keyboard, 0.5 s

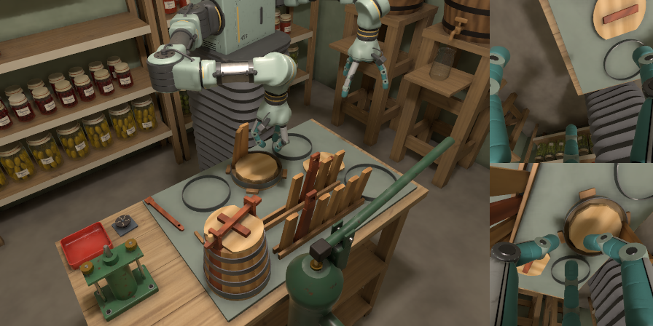R 53 651 852, -5 100 5, -58 -7 81, 34, tips 0 -25 146, 21 13 146, -21 12 146. L 343 580 1060, 0 100 0, -69 0 -73, 142, tips 0 82 147, 71 -41 147, -71 -41 147. Base. Camera 856, -3 65 76, 100 4 0

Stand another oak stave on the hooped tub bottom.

R> d46 f6 s76 i1 x1
